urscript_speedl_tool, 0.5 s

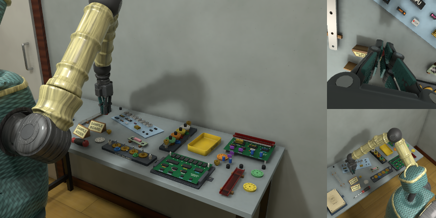R -305 613 1493, 0 100 2, 83 1 -56, 7. Base. Camera 715, 0 38 93, 100 0 0

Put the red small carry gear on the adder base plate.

speedl(in_tool([-0.125, 0.213, -0.001, 0.00, 0.00, 0.00]), a=5)
rq_move(255)
set_base([0.000, 0.000, 0.000])
